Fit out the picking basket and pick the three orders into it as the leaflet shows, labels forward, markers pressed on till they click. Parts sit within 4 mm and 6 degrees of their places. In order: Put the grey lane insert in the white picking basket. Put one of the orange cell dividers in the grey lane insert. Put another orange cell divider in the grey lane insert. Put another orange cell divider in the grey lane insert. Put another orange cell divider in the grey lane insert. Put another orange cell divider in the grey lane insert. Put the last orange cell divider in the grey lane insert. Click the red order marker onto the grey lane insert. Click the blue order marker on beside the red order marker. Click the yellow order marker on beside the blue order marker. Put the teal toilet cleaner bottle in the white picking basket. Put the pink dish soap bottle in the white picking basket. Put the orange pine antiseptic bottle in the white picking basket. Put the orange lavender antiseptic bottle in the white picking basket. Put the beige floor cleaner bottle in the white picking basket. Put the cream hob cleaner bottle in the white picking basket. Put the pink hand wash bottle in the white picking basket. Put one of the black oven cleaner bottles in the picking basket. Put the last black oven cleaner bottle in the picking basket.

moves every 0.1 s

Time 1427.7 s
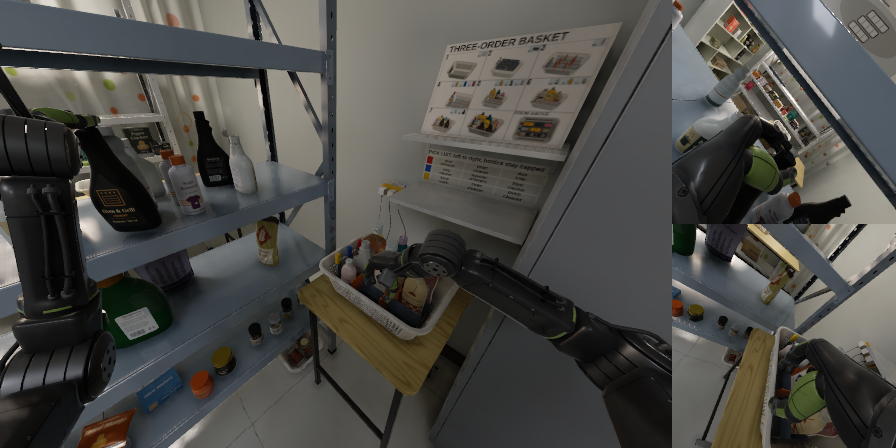C530 R529605348497600507447492585044t515517624i524576626m506576625r490540566l479539559e608584291 L386510359490500600600500510024t515473624i523434625m506433625r490457556l478458551e410582288 E493530

L509496475
L514497474500501500500e497504497
L520497474500503500500e498503498
L525497476500504500500e503502501
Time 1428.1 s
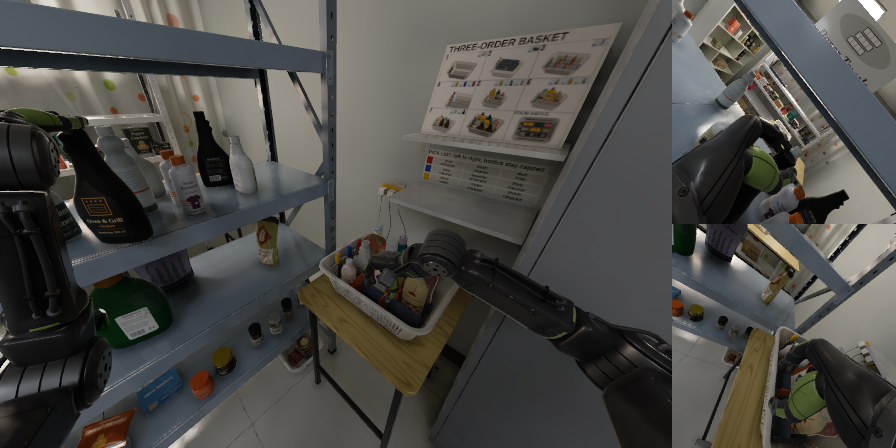C530 R529605348497600507447492585044t515517624i524576626m506576625r490540566l479539559e608584291 L391510348492500600600500508024t514473624i523434625m506433625r490457556l478458551e409584287 E493530

L532498480500505500500e508502504
L538500486500507500500e511503506
L542503494500508500500e515504507
L544505500500509500500e517506507
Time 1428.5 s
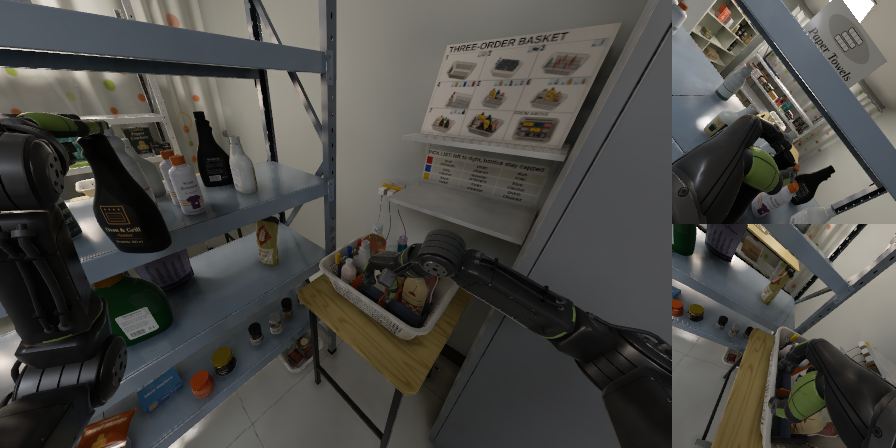C530 R529605348497600507447492585044t515517624i524576626m506576625r490540566l479539559e608584291 L407511343502500600600500498024t514473624i523434625m506433625r490457556l478458551e414585289 E493530

L543508506500510500500
L539510509500510501500
L533510509500510500500
L527509508500509500500
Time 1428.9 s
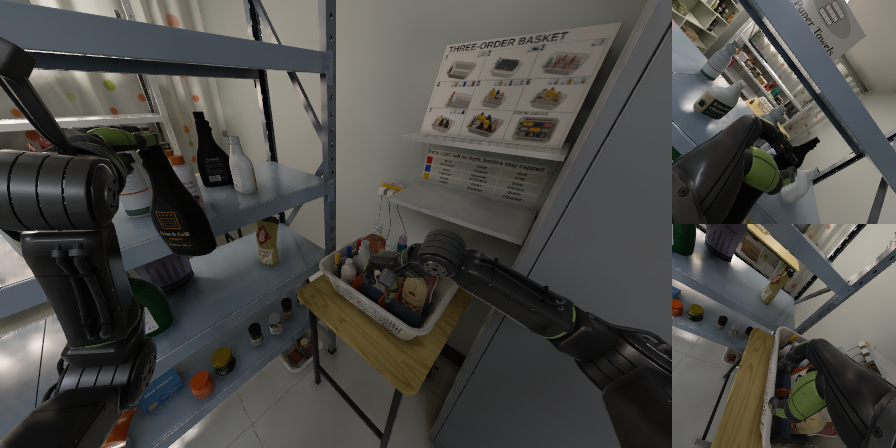C530 R529605348497600507447492585044t515517624i524576626m506576625r490540566l479539559e608584291 L425516347517500599599500483024t515473624i523434625m505434625r490457556l478458551e421589291 E493530

L522508506500507500500
L516506505501506500500e504508498
L510504503500504500500
L505502501500502500500
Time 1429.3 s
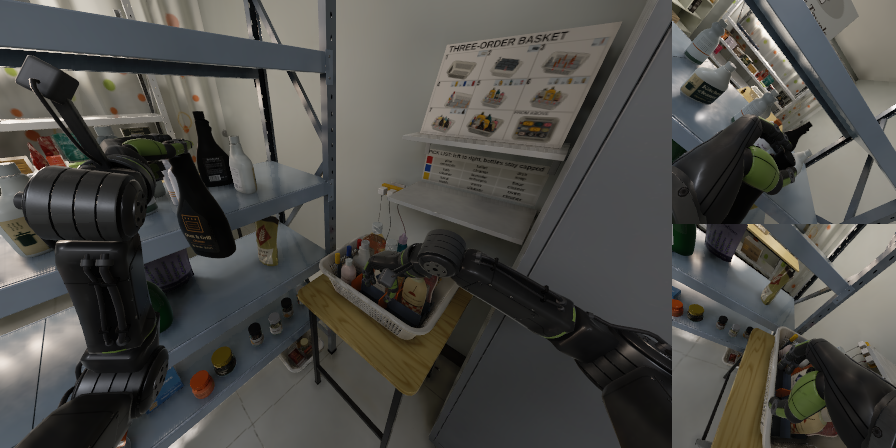C530 R529605348497600507447492585044t515517624i524576626m506576625r490540566l479539559e608584291 L433519349525500597597500475024t515473624i523434625m505434625r490457556l478458551e424592291 E493530

L503500500
hold
hold
hold
